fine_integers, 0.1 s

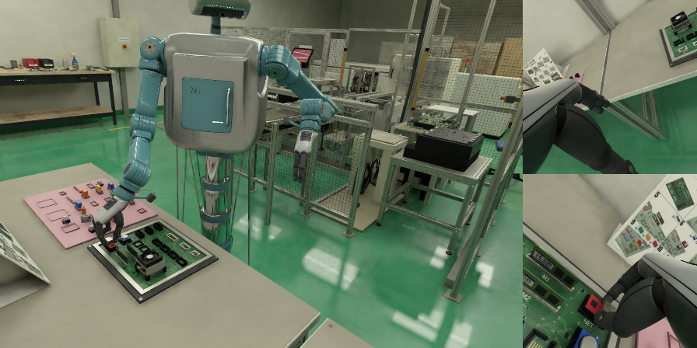R 524 -162 26, 5 -2 -100, 85 -53 5, 4, tips 15 33 123, 16 58 125, 7 45 62. L 253 377 230, 0 0 -100, -100 0 0, 96, tips 15 12 123, 21 -106 124, 4 -106 125. Base. Camera 1259 429 622, -91 -16 -38, -20 98 6
52388,-16220,2647,27110,15052,537,371,1451,3301,12346,1580,5806,12508,679,4539,6243,25331,37690,22972,-22199,22218,-49,9600,1514,1196,12310,2122,-10564,12425,412,-10618,12530,0,0,0

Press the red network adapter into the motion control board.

52152,-16299,1546,27188,15092,318,0,1637,4751,11937,1788,4431,12034,677,4538,6228,25646,37640,22935,-22211,22231,-13,9600,1514,1196,12310,2121,-10564,12425,412,-10618,12530,13,4,3
